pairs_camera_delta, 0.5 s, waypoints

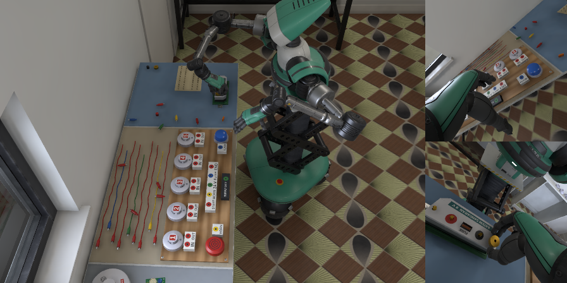R 27 -254 2163, 4 64 76, 100 4 -8, 30, tips 15 24 124, 24 70 126, 6 70 125, -10 41 63, -22 39 57. L 159 -58 1762, 4 64 76, 100 2 -6, 96, tips 15 12 123, 21 -106 124, 4 -106 125, -13 -107 122, -28 -104 102. Base. Camera 1563, -4 -64 -77

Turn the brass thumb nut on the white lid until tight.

R: position x=-1 y=+1 z=+0 rotation rx=+0.3 ry=-7.5 rz=-8.6 grip=+1 thumb thumb_x=+0 thumb_y=+0 thumb_z=+0 index index_x=+0 index_y=-1 index_z=+0 middle middle_x=+0 middle_y=+0 middle_z=+0 ring ring_x=+0 ring_y=-1 ring_z=+3 little little_x=+1 little_y=+0 little_z=+3 | L: position x=+0 y=+0 z=+0 | base forward=+0 left=+0 turn_left=+0.0
